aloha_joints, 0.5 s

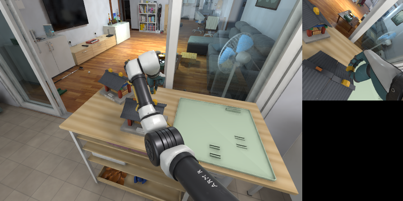R joints 64 -9 59 -27 -91 32, 686 -208 231, 0 0 -100, 84 -54 0, 10, tips 15 34 124, 24 58 125, 6 59 125, -10 42 56, -22 42 51. Torso joints 354. Base. Camera 94 -26 630, 77 -22 -60, -27 -96 1
[1.115, -0.153, 1.029, -0.469, -1.581, 0.555, 0.10, 0.015, 0.034, 0.124, 0.024, 0.058, 0.125, 0.006, 0.059, 0.125, -0.010, 0.042, 0.056, -0.022, 0.042, 0.051, 0.354, 0.000, 0.000, 0.000]

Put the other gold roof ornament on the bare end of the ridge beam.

[1.204, -0.301, 0.786, -0.577, -1.498, 0.726, 0.00, 0.017, 0.044, 0.120, 0.023, 0.052, 0.123, 0.006, 0.054, 0.123, -0.011, 0.041, 0.057, -0.022, 0.042, 0.051, 0.354, 0.000, 0.000, 0.000]
